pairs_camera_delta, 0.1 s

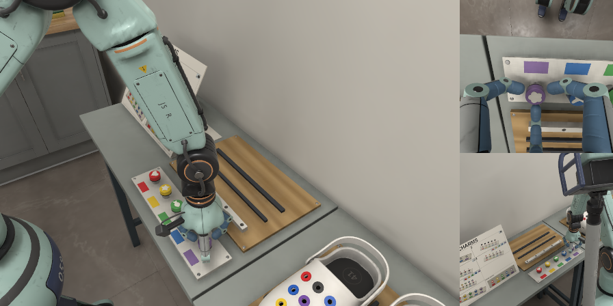R -56 204 740, 1 78 63, -11 -62 78, 39, tips 0 -29 132, 24 13 133, -24 13 132. Base. Camera 640, -2 -78 -63

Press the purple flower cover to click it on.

position x=+0 y=-2 z=-1 grip=+1 thumb thumb_x=+0 thumb_y=+1 thumb_z=+0 index index_x=+1 index_y=+1 index_z=+0 middle middle_x=+0 middle_y=+1 middle_z=+0
